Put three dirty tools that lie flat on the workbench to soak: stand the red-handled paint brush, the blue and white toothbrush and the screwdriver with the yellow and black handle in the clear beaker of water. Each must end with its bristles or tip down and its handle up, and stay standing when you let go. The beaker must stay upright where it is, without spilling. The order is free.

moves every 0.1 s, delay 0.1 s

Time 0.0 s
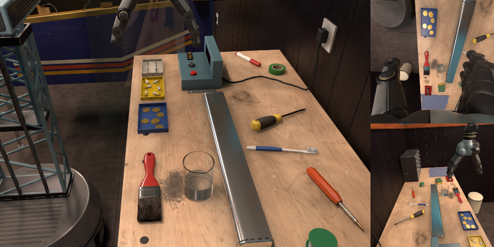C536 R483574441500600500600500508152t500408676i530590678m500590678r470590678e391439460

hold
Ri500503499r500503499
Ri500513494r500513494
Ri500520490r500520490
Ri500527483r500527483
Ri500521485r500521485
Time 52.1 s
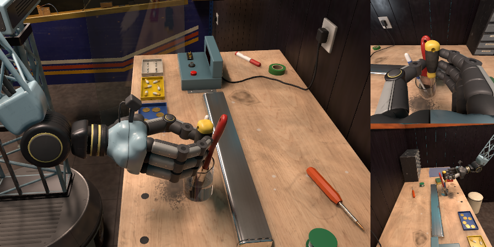C536 R505610383596522520518510402026t500474676i530523678m500523678r470521678e386496393

hold
hold
hold
Rt500507498i500496499m500496499r500497499
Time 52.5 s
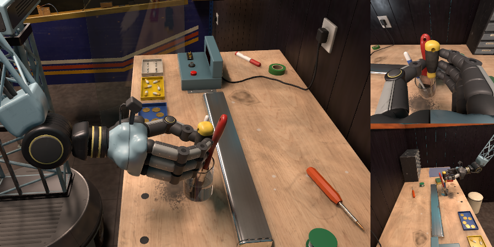C536 R505610383596522519518510402026t500474676i530523678m500523678r470521678e386496393

Rt500501500i500499500m500499500r500499500
Rt500499500i500501500m500501500r500501500
Rr500501500
Rt500500499i500501500m500501500r500501500
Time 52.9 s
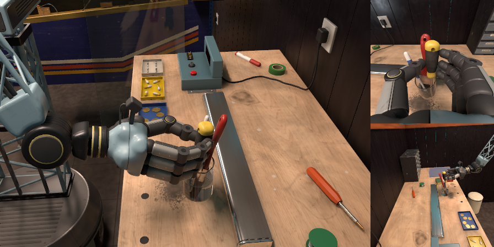C536 R505610383596522519517510402030t500472676i530524678m500525678r470522678e386496393

Rt500499500i500501500m500501500r500502500
Rt500495500i500505500m500505500r500505500
Rt500491500i500508500m500508500r500510500
Rt500493500
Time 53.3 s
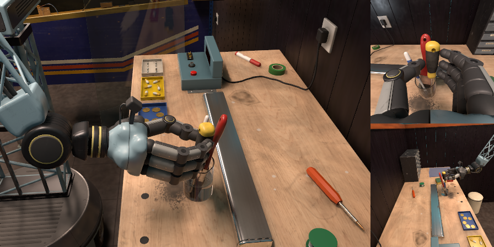C536 R505610383596522519517510402038t500468676i530529678m500529678r470527678e386496393

Rt500497500
Rm500501500
hold
hold
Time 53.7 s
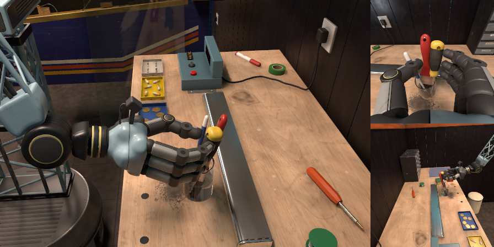C536 R505610383596522519517510402045t500465676i530533678m500533678r470533678e386496393

hold
R494498499t500497500i500503500m500503500r500503500
R487496498t500494500i500507500m500506500r500507500
R479492496t500491500i500509500m500509500r500510500
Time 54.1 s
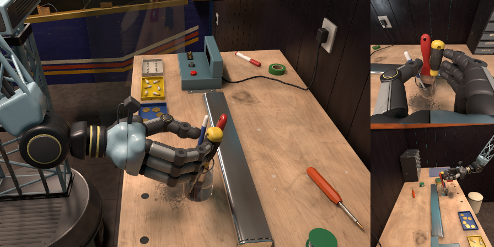C536 R504610383596522519517510402048t500464676i530534679m500534678r470534678e385495393

R473489494t500490500i500510500m500510500r500510500
R469485494
R466481493
R467479493e481477502
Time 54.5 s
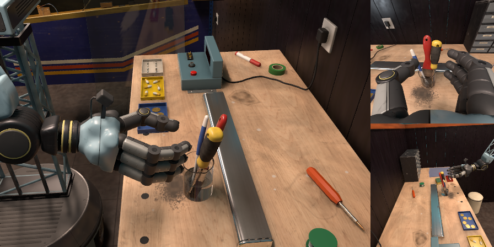C536 R490603380596522519517510402068t500454676i530545679m500545678r470545678e375486392

R470479494e483477504
R476481496
R480484496
R485487496
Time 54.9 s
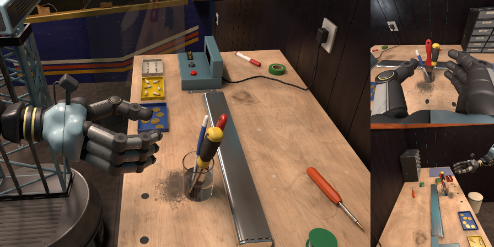C536 R479596378596522519517510402069t500453676i530545678m500545678r470545678e370479393

R490491498500499500500
R495495499
hold
hold
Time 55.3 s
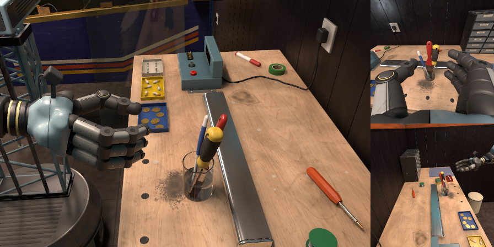C536 R476593377596522519517510402069t500453676i530545678m500545678r470545678e366475394

hold
hold
R500500500
hold
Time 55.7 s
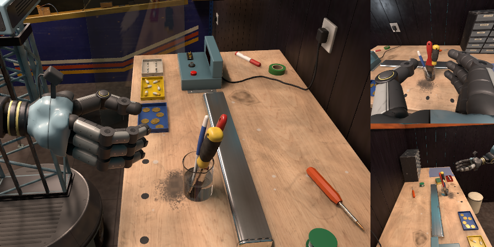C536 R476593377596522520518510402069t500453676i530545678m500545678r470545678e366475394

hold
hold
hold
hold
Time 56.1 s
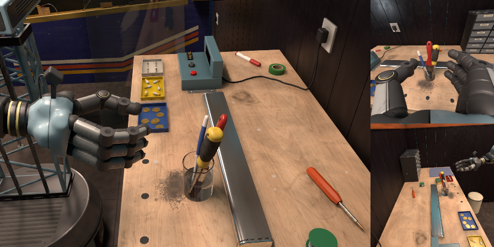C536 R476593377596522520518510402069t500453676i530545678m500545678r470545678e366475394

done
